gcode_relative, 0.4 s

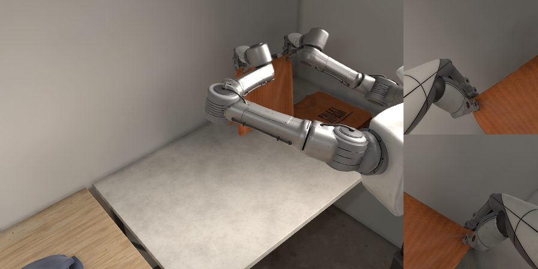R 799 5 387, 42 0 -91, 91 0 42, 3, tips 16 37 135, 26 55 136, 6 57 137, -11 52 131. L 797 219 387, 42 0 -91, -91 0 -42, 2, tips 16 -35 135, 26 -52 135, 9 -55 137, -11 -52 132. Base. Camera -607 866 1195, 77 -24 -60, -35 -93 -8

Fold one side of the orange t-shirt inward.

T1 G91 G1 X0.9 Y-4.0 Z-0.6 A0.2 B0.0 C0.0 S0.0
T2 G91 G1 X1.0 Y-4.1 Z0.1 A0.2 B0.0 C0.0 S0.0
M100 (base) -5.2 13.8 1.0
